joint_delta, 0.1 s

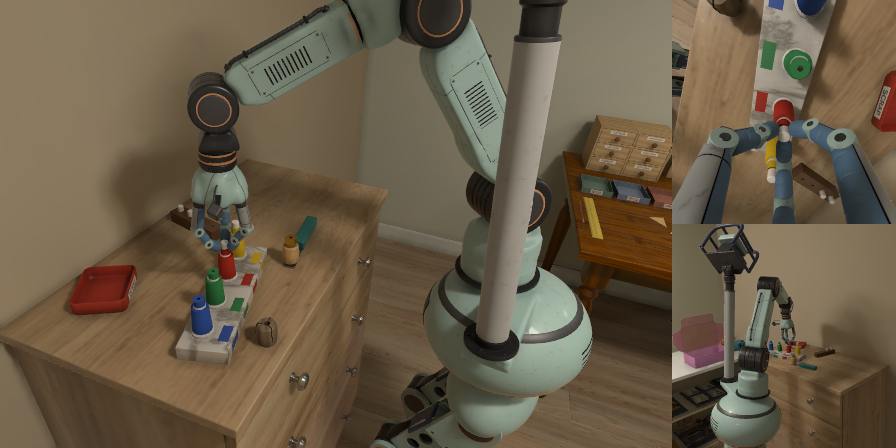R joints -45 23 91 -7 61 37, 365 360 109, 1 -1 -100, 98 20 1, 12, tips 0 -14 146, 13 7 146, -11 7 145. Torso joints 287. Base. Camera -140 821 563, 44 -73 -52, -84 -55 6

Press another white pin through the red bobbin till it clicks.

R505487482506526489514t500492500i506504500m492504500 B500500500
